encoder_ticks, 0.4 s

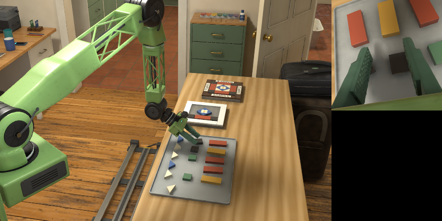R joints -7 69 109 -111 53 -1, 869 -78 877, 39 -70 -59, -88 -48 -1, 45. Torso joints 899. Base. Camera -309 -1047 1886, 62 61 -49, 70 -71 -1
1965,2837,3291,786,2652,2035,45,899,0,0,2048

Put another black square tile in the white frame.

1967,2848,3297,779,2656,2048,45,899,0,0,2048
